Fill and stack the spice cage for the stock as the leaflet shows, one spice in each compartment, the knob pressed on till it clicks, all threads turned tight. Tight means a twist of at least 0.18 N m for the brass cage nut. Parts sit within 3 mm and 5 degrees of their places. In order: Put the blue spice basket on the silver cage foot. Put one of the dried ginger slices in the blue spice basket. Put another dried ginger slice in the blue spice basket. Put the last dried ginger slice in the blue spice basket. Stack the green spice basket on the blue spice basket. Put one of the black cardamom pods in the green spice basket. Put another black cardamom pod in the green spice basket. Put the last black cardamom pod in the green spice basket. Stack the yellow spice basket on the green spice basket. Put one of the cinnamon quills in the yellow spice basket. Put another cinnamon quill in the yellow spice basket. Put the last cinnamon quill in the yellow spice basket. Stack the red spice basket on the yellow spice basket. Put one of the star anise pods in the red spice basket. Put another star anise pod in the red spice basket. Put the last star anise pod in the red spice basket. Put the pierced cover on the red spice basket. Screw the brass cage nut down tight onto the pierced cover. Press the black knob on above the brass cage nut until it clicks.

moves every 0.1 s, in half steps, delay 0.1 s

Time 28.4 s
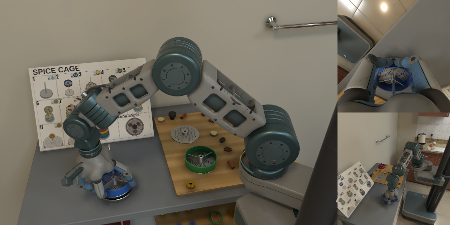C534 R449677406505600507476494597083t500483656i516500656m500585658r413500658e504570392

Rt499501499i494504497m496480504r518505504
Rt499501499i494504497m496483503r519505504
Rt499501500i496503498m496483504r515504504
R502500501t499495502i503504502m496485503r512504504
Rt500478507i524503508m498492503r497503500
Rt500453508i567501505m499502501r484501494
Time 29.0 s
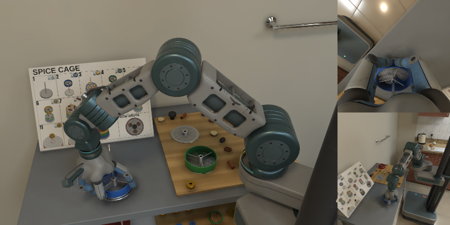C534 R449677406504600508476494597086t500480657i518500657m500585658r413500658e504570392

Rt500442502i589500490m500504500r470500485
Rt500455497i580500476m500506499r472500485
Rt500473494m500507499r479500486
Rt500485495r489500491
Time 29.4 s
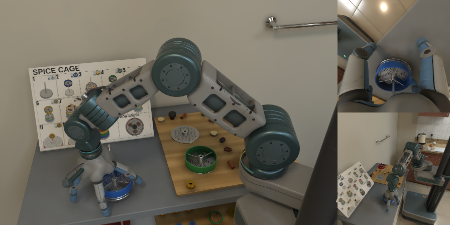C534 R449677406505600508476494597152t500418661i609500649m500589658r384500645e504570392

Ri510500492
R500498500t500496499i504500497
R500480500i503500498
R500454500
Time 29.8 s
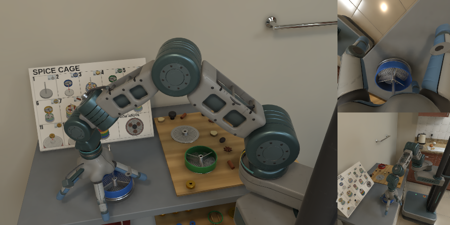C534 R449676406505600508476494597160t500407657i623500639m500594658r376500638e505569392

R500428500497500501500
R500408500497500503500t500502500m500497500
R501400503495500503500t500512500m500488500
R502402501492500504500t500512500
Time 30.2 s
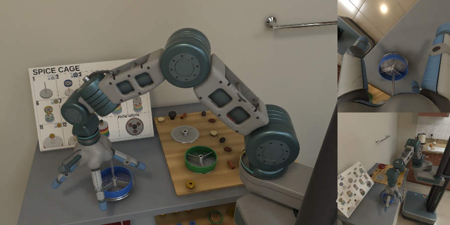C534 R449660406503600506476495597160t500409658i624500638m500592658r376500638e512562392

R505418504492504504500t500511500m500489500
R511438510493510502500t500511500m500490500
R526458523496518501500t500511500m500489500
R546472539497524501500t500511500m500490500
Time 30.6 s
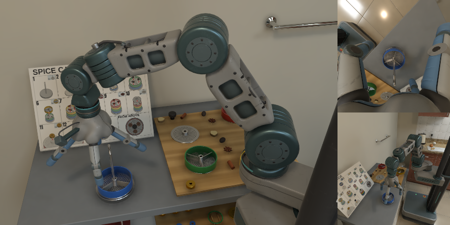C534 R451644407500600501481499598133t500425658i624500638m500577658r376500638e519556394

R566484554497526501500t500511500m500490500
R576494563498528499500t500511500m500490500
R579504566499528497500t500511500m500490500
R579510566501526498500t500511500m500490500
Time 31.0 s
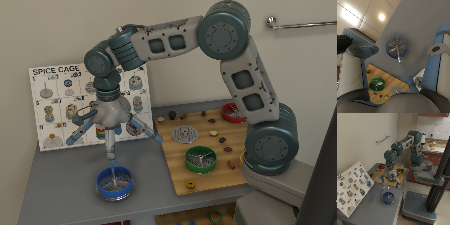C534 R463641417499600500498500600110t500438658i624500638m500567658r376500638e528552398

R581514567500524500500t500512500m500489500
R581516567500524500500t500512494m500489500
R581518567501524498500t500513483m500488499
R579520566501524498500t500512475m500488490
